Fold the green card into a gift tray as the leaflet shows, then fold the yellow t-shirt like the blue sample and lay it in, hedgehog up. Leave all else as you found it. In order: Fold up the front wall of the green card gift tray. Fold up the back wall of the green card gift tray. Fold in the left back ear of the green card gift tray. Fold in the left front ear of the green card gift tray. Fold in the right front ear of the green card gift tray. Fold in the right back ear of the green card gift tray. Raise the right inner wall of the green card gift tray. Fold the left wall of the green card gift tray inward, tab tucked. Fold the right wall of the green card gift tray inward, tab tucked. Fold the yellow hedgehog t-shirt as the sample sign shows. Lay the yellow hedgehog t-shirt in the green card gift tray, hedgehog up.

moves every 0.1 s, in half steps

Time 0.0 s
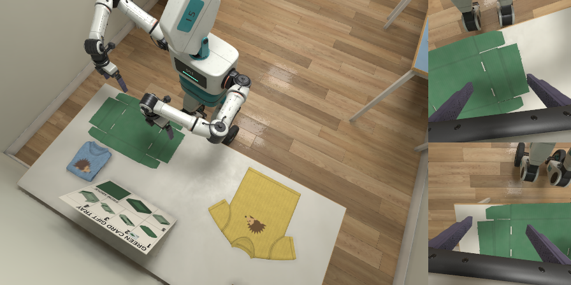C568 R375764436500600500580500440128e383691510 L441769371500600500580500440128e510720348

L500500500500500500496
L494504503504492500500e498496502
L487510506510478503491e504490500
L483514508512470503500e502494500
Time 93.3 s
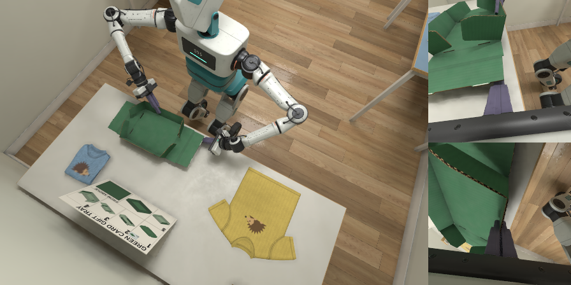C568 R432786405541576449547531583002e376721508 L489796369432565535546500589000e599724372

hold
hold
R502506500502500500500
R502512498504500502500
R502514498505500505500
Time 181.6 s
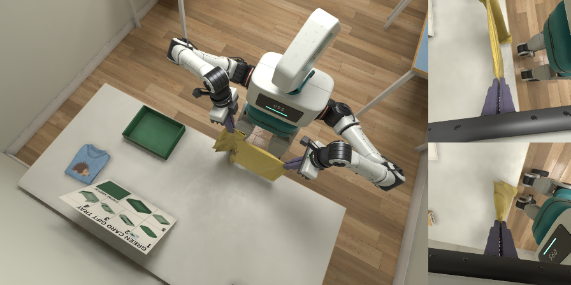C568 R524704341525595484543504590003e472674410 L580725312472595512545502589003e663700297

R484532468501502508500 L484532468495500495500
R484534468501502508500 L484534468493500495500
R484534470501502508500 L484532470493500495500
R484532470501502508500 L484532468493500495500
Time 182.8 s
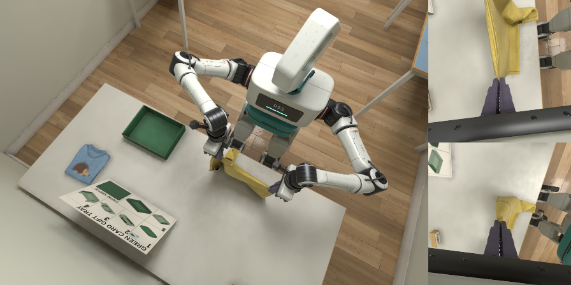C568 R513726320509599486546509588003e475676397 L569747291484599499545508589003e651706293

R484532468499500506500 L486534468494500497500
R484532468497500506500 L484532468494500497500
R484532468497502506500 L484532468494500497500
R484532470499502508500 L484532470494500497500
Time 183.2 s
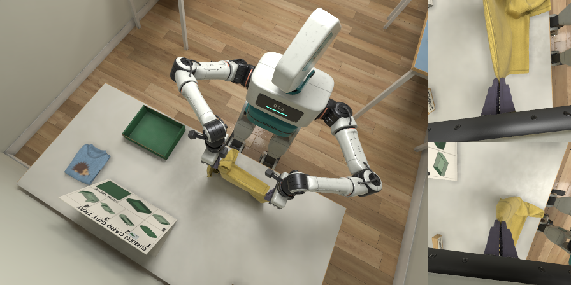C568 R509733313504599485546511588003e476679392 L566754284486599495545510589003e648708293

R484534470499502508500 L484532468492500499500
R484532468499502506500 L482532467492500499500
R484532468499502506500 L484532470494498497500
R484532468497500506500 L484534468494498497500
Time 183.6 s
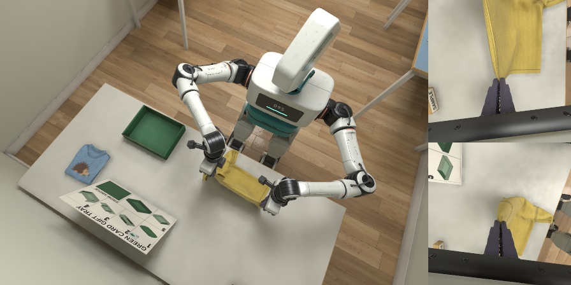C568 R506740306499599485546513588003e478681386 L562762277488599491545513588003e643711292

R484534468497500506500 L484532468494500497500
R483530472499502506500 L484528470494500497500
R490518483 L490518483
hold
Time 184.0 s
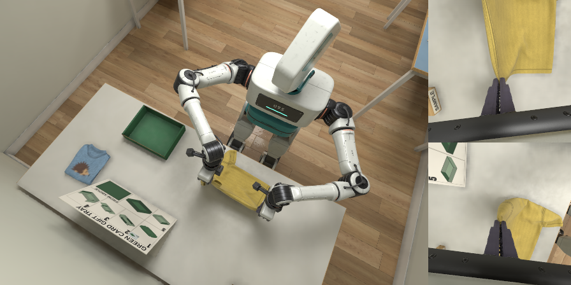C568 R503746301496599485546515587003e479683382 L559767272490599489545515588003e639713292

R500498500 L500500500498500502500
L500500500
hold
hold
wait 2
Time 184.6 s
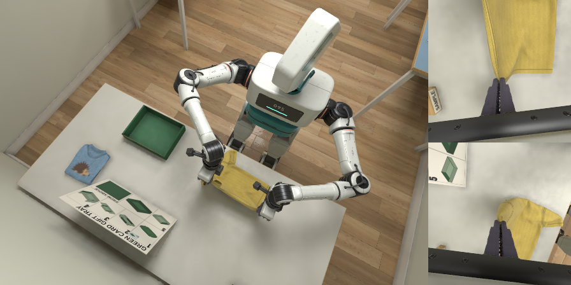C568 R503745301496599485546515587003e479683382 L560767272489599488545516588003e640713292

hold
hold
R516502488500500502500 L516498488498500498500
R530502473 L530496473
R536504468501500504500 L536496466498500498500
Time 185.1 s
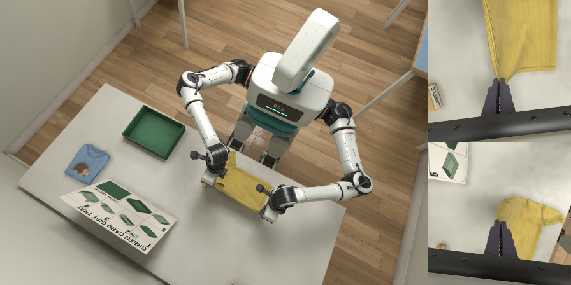C568 R507746298495599485546516587003e482683379 L564766268490599487545516588003e642713292

R534504468501500504500 L536496468
R534504470 L536496468499500496500
R534504468500500502500 L534496468
R529510463 L530502468496500498500
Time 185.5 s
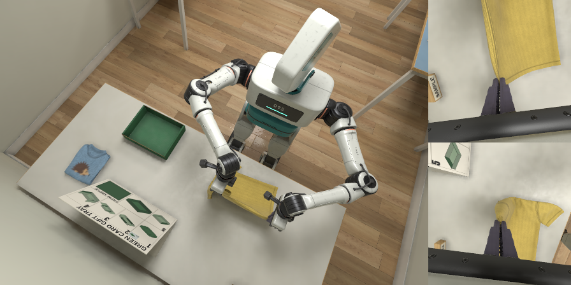C568 R514747291493599486546516588003e490684371 L571765262493599486545515588003e646712292

R525516461498500502500 L527508465496500501500
R521520460496500503500 L527512463496500501500
R521520458 L527512465
R523520461496500501500 L527512465496500501500
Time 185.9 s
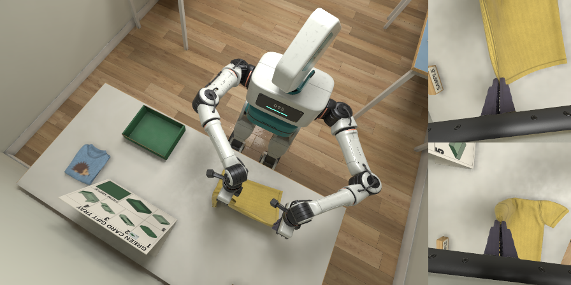C568 R519751282491598485545518587003e498687364 L577768254492598484545518587003e651714293

R523520461494500501500 L525512463
R523518459 L527512463496500501500
R521518462496500501500 L524510467
R513512477 L515506480498500502500
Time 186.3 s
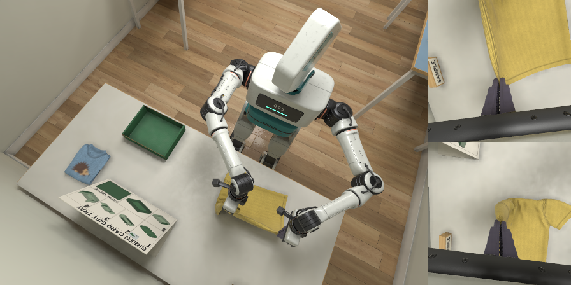C568 R524755274491598482545520587003e506691358 L583770246491598482545520587003e654715293

R503504492
hold
L500500500
hold
R500498500
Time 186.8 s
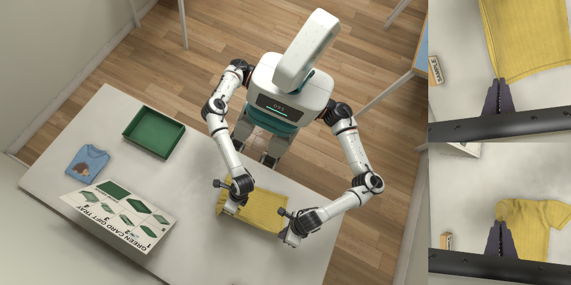C568 R524755274490598481545521587003e506692357 L583770246490598481545521587003e655715293

hold
hold
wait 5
R502512482494498503500 L503512490498498502500
R504524466489496505500 L508524481496496501500
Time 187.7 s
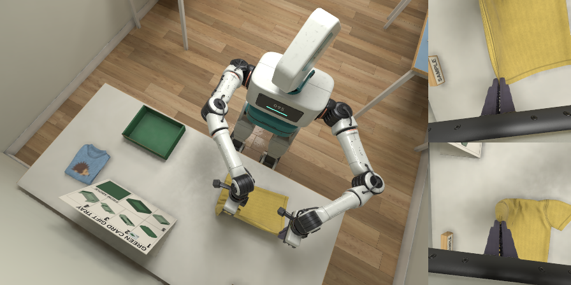C568 R524756272490597480544523587003e507692357 L583771245490598481544522587003e655716293

R507530461487494504500 L513530477496496501500
R507530461485494504500 L511528479496494503500
R505528462485496506500 L511528479496494503500
R507528463485496506500 L511528477496494503500
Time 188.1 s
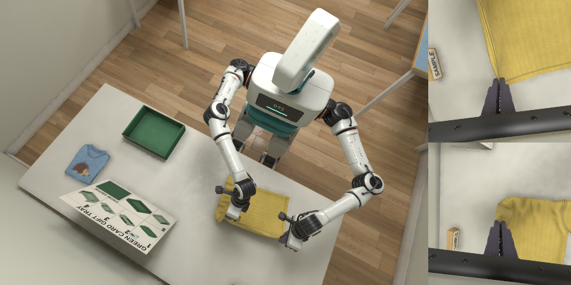C568 R525762264487595470540533586003e509696355 L585777241489597478540525588003e657719293

R507528463487494504500 L513528477496494501500
R505528462487494504500 L513528477496494501500
R507530463485496504500 L513526477496496503500
R513530463485496506500 L515526476494496503500
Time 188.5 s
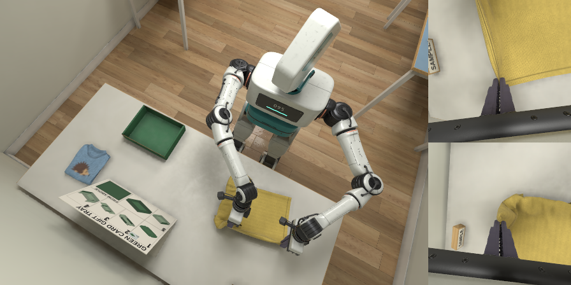C568 R527769256485591460536542583003e512700353 L588784236489596475536528589003e659722294

R513532463487496506500 L515524474494494501500
R513530463487496506500 L515526476496494501500
R512530465487496504500 L517526476496494501500
R512530465487496504500 L517524476494494503500
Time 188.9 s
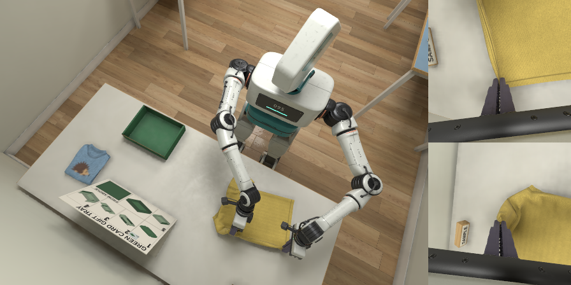C568 R530776248483586452531551580003e517706350 L592789230489595471532531589003e660724294

R512532465487496506500 L517524476494494503500
R512528467489496507500 L515524478496496501500
R509516479492498503500 L510514485
L502504496498498500500
